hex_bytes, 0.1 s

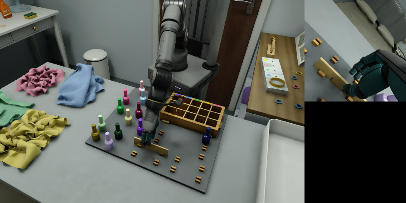R 1 587 502, 0 100 1, -43 1 -90, 21, tips 13 22 105, 18 57 105, 4 56 105. Base. Camera 1439, 1 64 77, 100 -1 0

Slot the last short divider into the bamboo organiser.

800800800800800800BCA800800800800800800800800800800800800
